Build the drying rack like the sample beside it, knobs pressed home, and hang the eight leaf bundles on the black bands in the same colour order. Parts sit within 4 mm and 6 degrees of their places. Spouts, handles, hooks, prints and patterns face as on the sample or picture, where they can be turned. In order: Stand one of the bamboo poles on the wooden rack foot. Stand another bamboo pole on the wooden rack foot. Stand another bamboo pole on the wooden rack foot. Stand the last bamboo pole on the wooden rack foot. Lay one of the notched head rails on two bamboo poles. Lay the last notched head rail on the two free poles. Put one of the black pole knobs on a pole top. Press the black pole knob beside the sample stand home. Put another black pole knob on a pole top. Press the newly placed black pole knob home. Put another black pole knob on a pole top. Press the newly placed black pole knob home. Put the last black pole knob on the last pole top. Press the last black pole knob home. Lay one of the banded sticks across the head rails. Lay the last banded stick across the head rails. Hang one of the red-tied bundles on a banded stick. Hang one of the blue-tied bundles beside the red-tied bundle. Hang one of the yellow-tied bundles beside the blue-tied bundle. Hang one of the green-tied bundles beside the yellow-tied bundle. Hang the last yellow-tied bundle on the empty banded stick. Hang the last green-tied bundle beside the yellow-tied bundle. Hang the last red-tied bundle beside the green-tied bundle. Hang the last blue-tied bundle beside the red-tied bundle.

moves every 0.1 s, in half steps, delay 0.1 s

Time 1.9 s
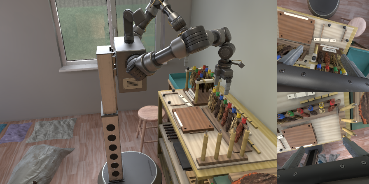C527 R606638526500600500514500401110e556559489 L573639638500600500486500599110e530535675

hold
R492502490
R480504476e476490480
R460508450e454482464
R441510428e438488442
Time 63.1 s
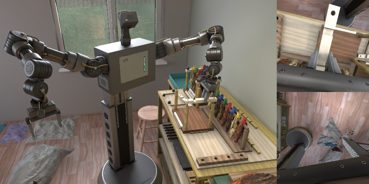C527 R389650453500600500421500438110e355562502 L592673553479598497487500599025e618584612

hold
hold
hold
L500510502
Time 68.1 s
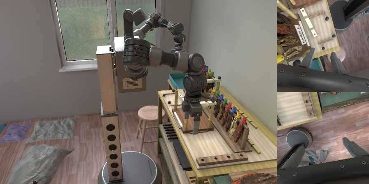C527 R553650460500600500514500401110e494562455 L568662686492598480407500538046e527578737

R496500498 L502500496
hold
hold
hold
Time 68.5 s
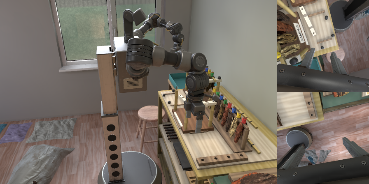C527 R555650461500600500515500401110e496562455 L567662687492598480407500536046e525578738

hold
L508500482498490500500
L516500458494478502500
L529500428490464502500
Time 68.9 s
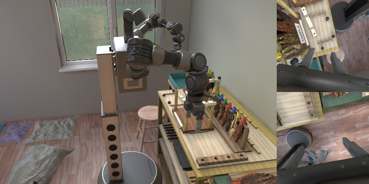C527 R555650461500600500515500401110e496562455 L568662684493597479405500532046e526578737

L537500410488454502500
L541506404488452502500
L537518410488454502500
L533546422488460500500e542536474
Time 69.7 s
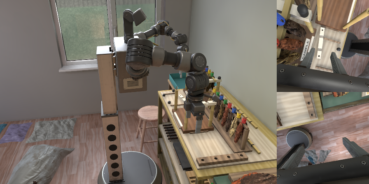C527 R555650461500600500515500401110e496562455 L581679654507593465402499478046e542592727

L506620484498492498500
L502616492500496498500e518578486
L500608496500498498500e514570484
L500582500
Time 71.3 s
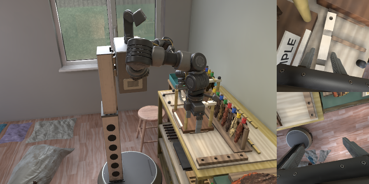C527 R555650461500600500515500401110e496562456 L582725651511593464404500471046e548626721

hold
hold
L500500500500500500460
L500500500500500500460
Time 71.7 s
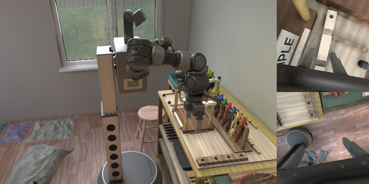C527 R555650461500600500515500401110e496562456 L582726651511593464404500471046e548628721

L500500500500500500460
L500500500500500500465
hold
hold
hold
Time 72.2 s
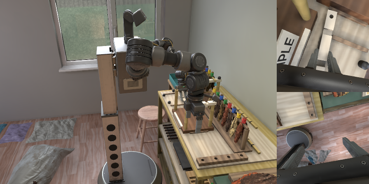C527 R555650461500600500515500401110e496562456 L582726651511593464404500471025e548628720

hold
L500478500
L500452500
L502418500
L500394500e496424516
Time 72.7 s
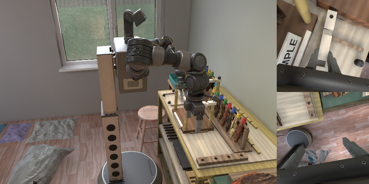C527 R555650461500600500515500401110e496562456 L582720651511593464404500471025e548625721

L500378500e496410514
L500372500
L500374498500498502500
L500374492500494500500
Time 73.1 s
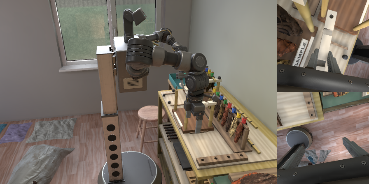C527 R555650461500600500515500401110e496562455 L582695651511593464404501471025e547608725

L498382476500478500500
L496394458500458502500e506422470
L494420436500438502500e526430442
L491446422500424500500e541438412
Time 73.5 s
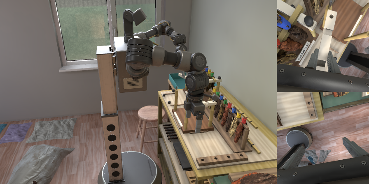C527 R555650461500600500515500401110e496562455 L582671645518593467413500451025e546592723

L489472416500418500500e553448380
L487488416500416500500e553448352
L487494416500412500500
L485498418498414500500
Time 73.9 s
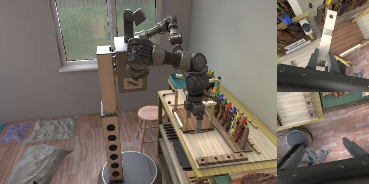C527 R555650461500600500515500401110e496562455 L579666627533593484455500411025e556579699

L483498424498420500500e505450326
L485500434500430500500e491456346
L490502458500452500500e491480400
L494506478498474500500
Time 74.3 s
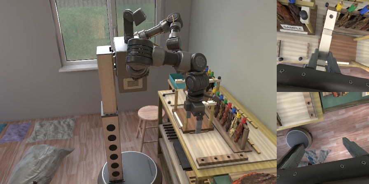C527 R555650460500600500515500401110e496562455 L577666612537593503507501400025e558570664

L498506496498490500500
L500504502
hold
hold
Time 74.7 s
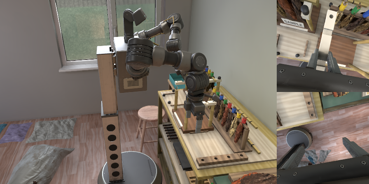C527 R555650461500600500515500401110e496562455 L576667611537593505514500401025e558570658

hold
hold
L496512500500498500500
L494524498
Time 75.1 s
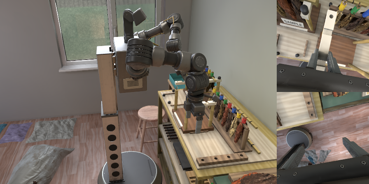C527 R555650461500600500515500401110e496562455 L576667611537593505515500401025e558570658

L494528498
L498524498
L500516500
L500506500
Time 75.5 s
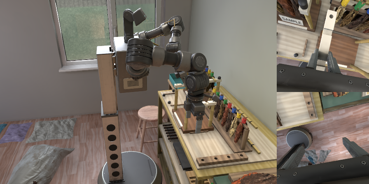C527 R555650461500600500515500401110e496562455 L575672610537593506515500401025e560574656

hold
hold
hold
L500508500
L500518500
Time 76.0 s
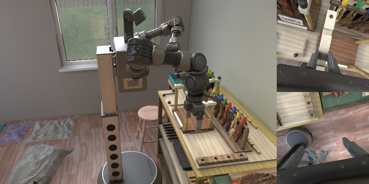C527 R555650461500600500515500401110e496562455 L575673610537593505515500401025e560575655

L498524500
L498522500500502500521
L500514500
hold
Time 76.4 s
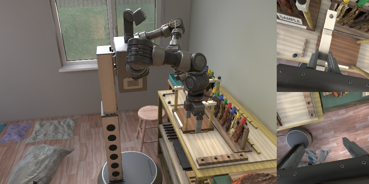C527 R555650461500600500515500401110e496562455 L575677610537593505515500401025e561578655

L498500500
hold
hold
hold
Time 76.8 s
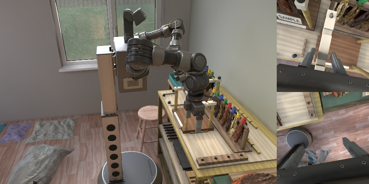C527 R555650461500600500515500401110e496562455 L575678610537593505514500401046e561579654

hold
L500480500
L500462504
L498458516500502500500
L496466534500508500500
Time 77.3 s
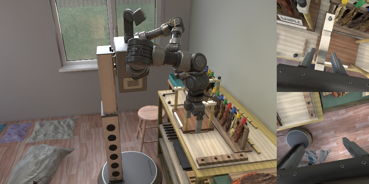C527 R555650461500600500515500401110e496562455 L575673610537593505514500401046e561576655

L495480568500518500500
L493492600500526500500e491486618
L491500622500530500500
L489500628500532500500
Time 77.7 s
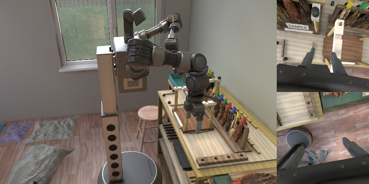C527 R555651460500600500515500401110e496562455 L574669626537593500500500400046e559572672

L487500628500532500500
L485500626500532500500
L487504626500532502500e415540681
L489510626500534502500e395548671
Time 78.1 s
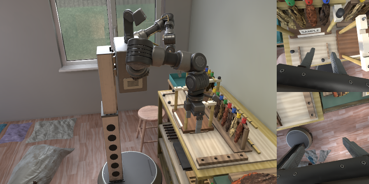C527 R555650461500600500515500401110e496562455 L571669652536593491477500403046e550576708

L489522622500532500500
L487538618500530500500
L487558612500530500500
L489574600500528500500
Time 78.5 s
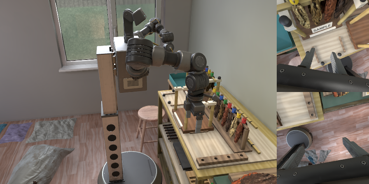C527 R555650461500600500515500401110e496562455 L569675678533593483455499410046e527589740

L493594582502522498500e426572551
L494608564502516498500e454566528
L496616542500512500500e480566514
L498612526500508500500e494562504
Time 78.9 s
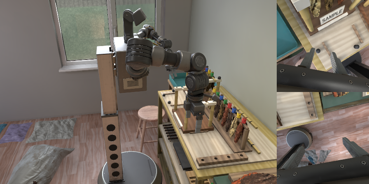C527 R555650461500600500515500401110e496562455 L567696694530593478443499418046e511604752

L498590514e504548498
L498560504e508530496
L500528498e506514498
L500510498e504504498
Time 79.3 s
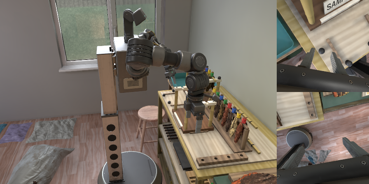C527 R555650461500600500515500401110e496562455 L566712696529593478441499419046e511615752

L500500498e498502502
hold
hold
hold
